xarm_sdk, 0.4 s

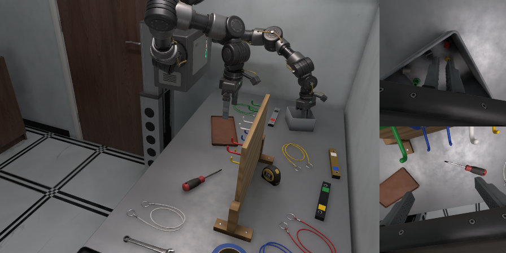R 410 -424 293, 0 0 -100, 0 -100 0, 110. L 690 81 41, 15 -8 -99, -46 -89 0, 13. Base. Camera 638 -1408 814, -31 80 -52, 93 38 2
right.set_servo_cartesian([410.0, -423.8, 292.7, 180.0, 0.0, 0.0])
right.set_gripper_position(850)
left.set_servo_cartesian([689.9, 81.5, 41.3, 179.9, -9.9, -27.3])
left.set_gripper_position(101)
base.move(0.0, 0.0, 0.0)

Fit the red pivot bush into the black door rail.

right.set_servo_cartesian([409.5, -424.0, 292.7, 180.0, 0.0, 0.0])
left.set_servo_cartesian([691.1, 80.3, 36.3, 179.9, -10.0, -27.3])
